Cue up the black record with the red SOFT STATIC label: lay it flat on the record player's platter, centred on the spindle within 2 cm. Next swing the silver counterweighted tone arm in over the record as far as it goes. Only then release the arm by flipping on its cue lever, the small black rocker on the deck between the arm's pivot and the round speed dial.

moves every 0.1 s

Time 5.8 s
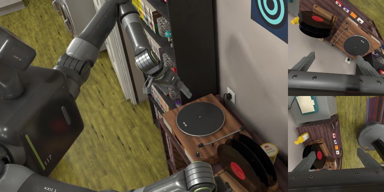C540 R509742405511597522406517470110e436720397 L495738529544589510429528564110e447658586

R498499499 L498498501
R498502499 L498501501e500504500
R498509500e502507500 L497508501e500512501
R498516500e501514500 L498515501e499521502
R498519500e501517500 L498519501e499525502
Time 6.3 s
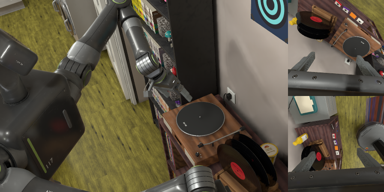C540 R509746405511597522406517470110e436724397 L494742529543590510429528564110e446663586

R499517500e502516499 L498516500e501516499
R498510500e502509499 L498509500e501508498
R498502499 Le500503499
hold
hold
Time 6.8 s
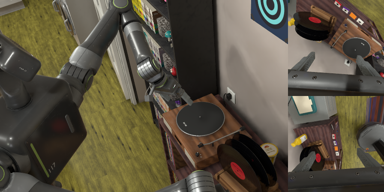C540 R509751405511597522406517470110e436730397 L495747529544590510429528564110e447667586

hold
hold
L500501501498498500496
L503503501496496501487
L507506501494493502500
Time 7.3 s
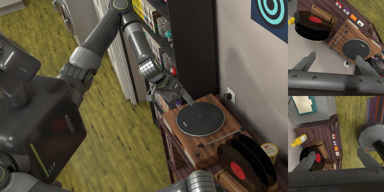C540 R509751405511597522406517470110e436730397 L496748529542590508426529560100e446669587

L509509500491490502479
R498499500 L511511499489488502500
L512512497489487503490
L512513494489487504500
L513513493489487503489
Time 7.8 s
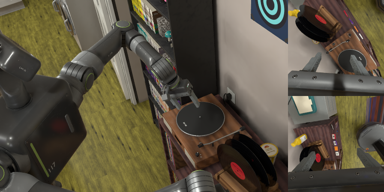C540 R509751405511597522406517470110e436730397 L504756528536593498412534534069e443696590

L514514491490487503500
L514514490490487504489
L515514489490487504500
L516515489490486504489
L516515487490486504500
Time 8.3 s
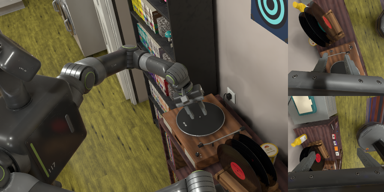C540 R509751405511597522406517470110e436730397 L513764522530595488405531504043e445721582

L516515486491487504489
L517515485491487504500
L518515484491486505500
L518516484491486505500
L518516484491486505500
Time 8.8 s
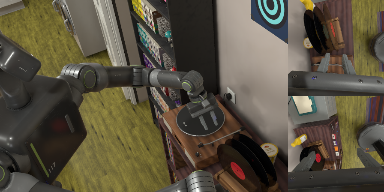C540 R509751405511597522406517470110e436730397 L524774514525594478405519474032e450737568

L519515483491486505500
L519515482491486504497
L518515483492487504500
L516514484493488505500
L512509488494491503500
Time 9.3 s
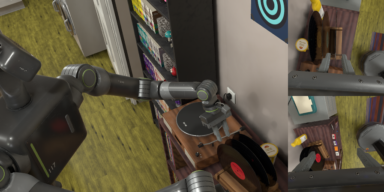C540 R509751405511597522406517470110e436730397 L534783505522592469414504450029e456745554

L507505492496494502500
hold
L499499499
L498499500
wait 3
L498498500
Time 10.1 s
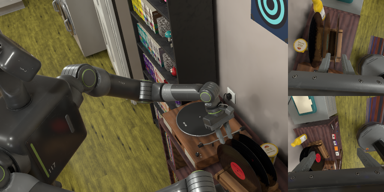C540 R509751405511597522406517470110e436730397 L536784503523592468415502447029e457746551

L497498500
hold
L498498499
hold
hold
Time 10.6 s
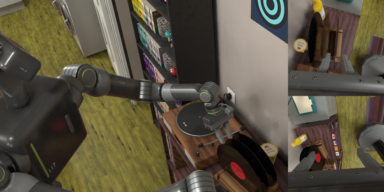C540 R509751405511597522406517470110e436730397 L535783503523592468415502447029e457746551

L501507496
L504516493500499500489
L505522491
L505524491500500499487
L503518493
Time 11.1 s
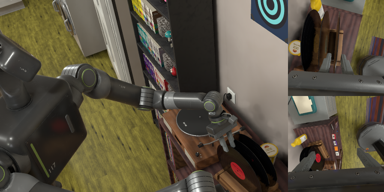C540 R509751405511597522406517470110e436730397 L538793500523592468416502446025e457751545

L501509496
L500503498
hold
hold
L498499499500500500484
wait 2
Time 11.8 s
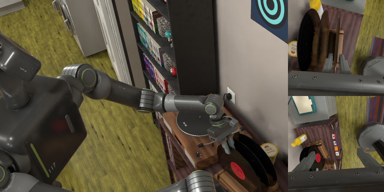C540 R509751405511597522406517470110e436730397 L539796499523592468416503446016e457752543

L498498500
hold
hold
hold
hold
L498492499
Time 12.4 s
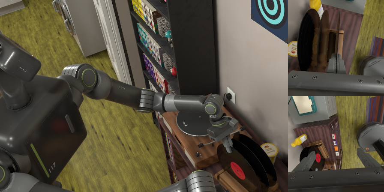C540 R509751405511597522406517470110e436730397 L539796499523592468416503446001e457752543

L498482499
L498468499
L496460500499499500500
L490464504496495499500
L483475508492491497500
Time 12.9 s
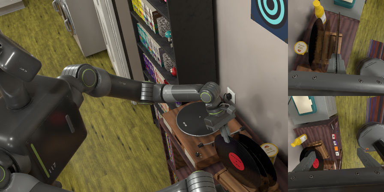C540 R509752405511597523406517470110e436730397 L536779500526590466419501442001e459747549

L477489510489489497500
L474499510487488497500
L473504509487488497500
L472504509487488497500
L472504510487488498500
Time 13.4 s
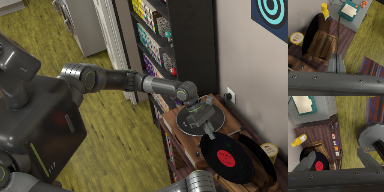C540 R509751405511597522406517470110e436730397 L524780505539580454432491427001e441743569

L472504511487488498500
L472503512487487498500
L472503513487487498500
L472503514487488498500
L471503515487488498500
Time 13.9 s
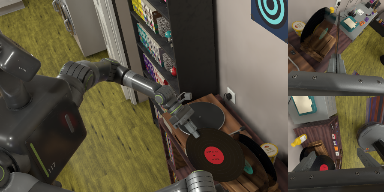C540 R509751405511597522406517470110e436730397 L508782513555564447452472417001e420735583

L471502516487488497500
L472501517486488497500
L473501518486488498500
L473501519487488498500
L474500520487488498500
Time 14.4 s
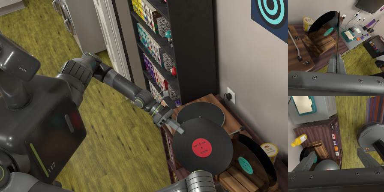C540 R509751405511597522406517470110e436729397 L493784523570548447470452417001e399728588

L475499521487488498500
L477500521487488498500
L479501522487488498500
L482502522487488497500
L486503523487488497500
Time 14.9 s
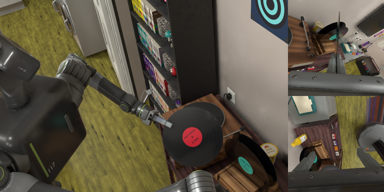C540 R509751405511597522406517470110e436729397 L482786536584532456487433427001e383726586

L490505524487488498500
L494508525487488498500
L498510525487487497500
L500512525487487497500
L502513524487488498500
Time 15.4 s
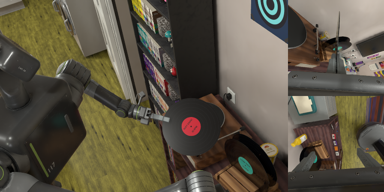C540 R509751405511597522406517470110e436729397 L480792550594519470499417444001e376731580

L504514525487488498500
L506516525487487497500
L506517525487487497500
L507518525487488497500
L507519525487488496500
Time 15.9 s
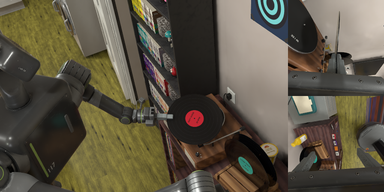C540 R509751405511597522406517470110e436729397 L484802564599509490505406467001e379742573

L508520525487488497500
L509521525487488497500
L509523524487487497500
L508524523488487498500
L507523521489489498500
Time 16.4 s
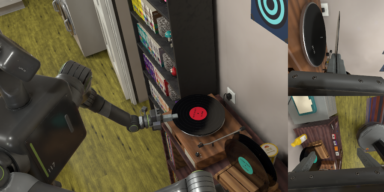C540 R509751405511597522406517470110e436729397 L489815578599505512506400492001e389753565

L506521517490491498500
L503517511493494499500
L501512505497496500500
L499506501
hold
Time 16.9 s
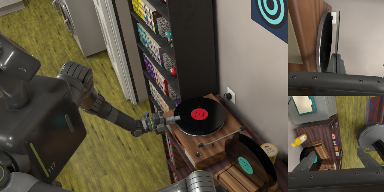C540 R509751405511597522406517470110e436729397 L491823582598505520505400501001e397759559

hold
hold
L500502502
L501506504500500498500
L501507503
L500507501
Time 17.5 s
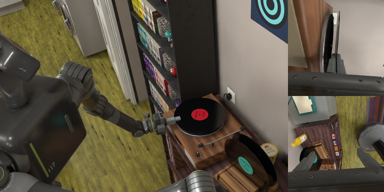C540 R509751405511597522406517470110e436729397 L492825583598504520504400501001e401761557

L499507500
L498505499
L499503499
L499501500
L499500499
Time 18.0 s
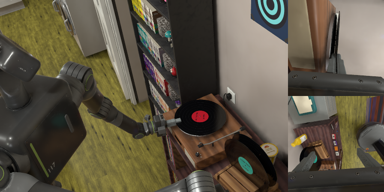C540 R509751405511597522406517470110e436729397 L492828584598504520504400501001e406763554

L499499499
hold
hold
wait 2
L499497499
hold
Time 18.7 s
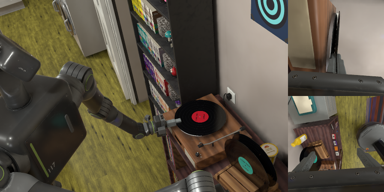C540 R509751405511597522406517470110e436729397 L492829583598505520504400501001e406763554

hold
hold
L499498500500500500510
L499498500500500500507
hold
hold
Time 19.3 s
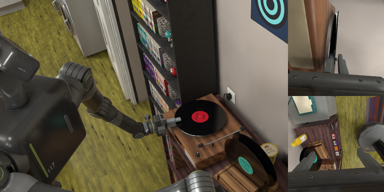C540 R508751405511597522406517470110e436729397 L492828584598505520505400501006e405762555

L498500499
L496498498
L491497498
L486497498
L483498497
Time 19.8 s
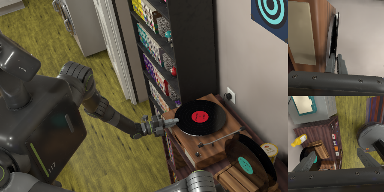C540 R509751405511597522406517470110e436729397 L488828583598505520505400502006e402762555

L484498496
L486499497
L488499497
L490499498
hold
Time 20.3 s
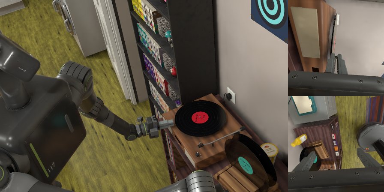C540 R509751405511597522406517470110e436729397 L482828582598505520505400501006e396761556

hold
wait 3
L499500499
hold
hold
hold
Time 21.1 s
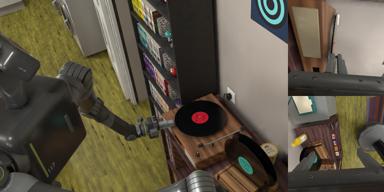C540 R509751405511597522406517470110e436729397 L482828581598505520505400501006e396761555

L498496496499502502500
L498494492498504505500
L500496487497507508500
L504499481495509511494
L507500480495509513500
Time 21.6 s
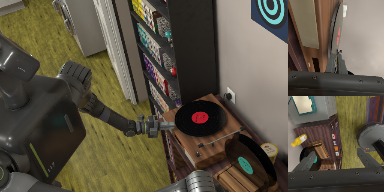C540 R509751405511597522406517470110e436729397 L483827576598517510517402506006e389757560

L508500480495509513500
L509500479495509513500
L511499478495509514500
L514498478496508515500
L517497477496507516500
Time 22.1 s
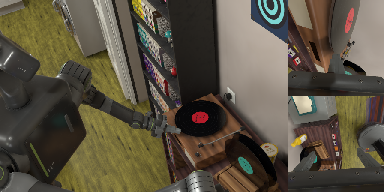C540 R509751405511597522406517470110e436729397 L490827563589545490546412510000e389751568

L519494476497506517500
L520491474498504517500
L519488471500502517500
L518485470502499517500
L517483470503497516500
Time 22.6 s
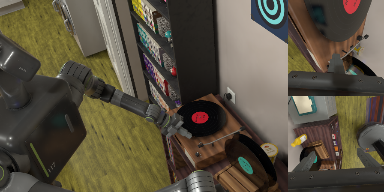C540 R509751405511597522406517470110e436729397 L502822549570571487572431509000e400748573

L515484470504495516500
L515487471505494515500
L515491473505493515500
L515498476506493515500
L514503480506493513500
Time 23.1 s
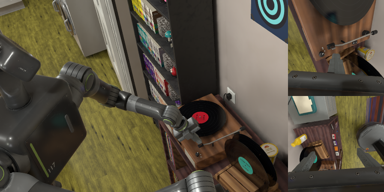C540 R509751405511597522406517470110e436729397 L511818535550587500586450513000e417756563

L510505487504494510500
L504505493503496507500
L500503497
hold
hold
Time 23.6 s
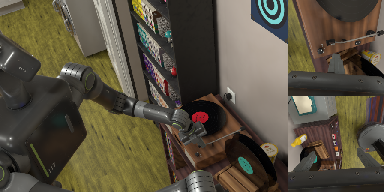C540 R509751405511597522406517470110e436730397 L514820531540591507590459516000e424760555

hold
L499505501
L498512502
L497516503
L497516505
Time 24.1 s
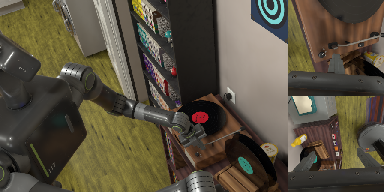C540 R509751405511597522406517470110e436730397 L514826532540591507590459516000e424761554

L496510509500501500500
L494503513500503500500
L492500517500506499500
L491499521500508498500
L492498523500509498500
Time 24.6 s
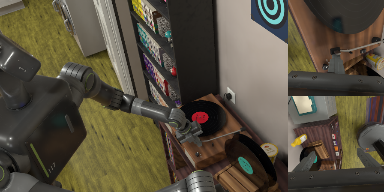C540 R509751405511597522406517470110e436730397 L510828542542591503590458507000e420758560

L493498524500510499500
L495499524500509499500
L497499523500508499500
L498499518500507499500
L498499514500506499500
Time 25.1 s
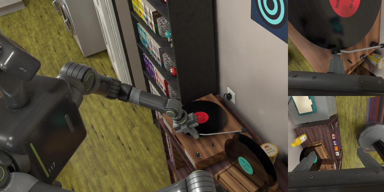C540 R509751405511597522406517470110e436729397 L509828553543590496590456493000e419750570

L498499510500504499500
L499499507500503499500
L499499503
hold
hold
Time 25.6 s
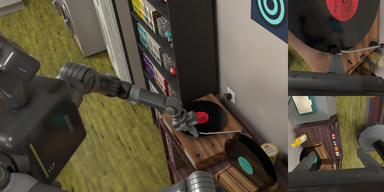C540 R509751405511597522406517470110e436729397 L509828555544589494589455490000e418748572

hold
L498495495
R498499500 L500491487502500500500
L511489480501502500500
L526489478500503500500
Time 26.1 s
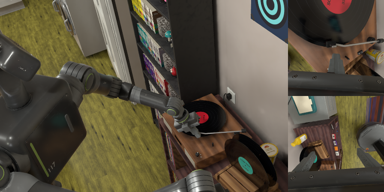C540 R509751405511597522406517470110e436730397 L512824550544590494589456488000e420749571

R499500498 L538491482500504500500
L544493487500505499500
L546494491500505499500
R497498501 L546495492500505499500
L545498491500506499500
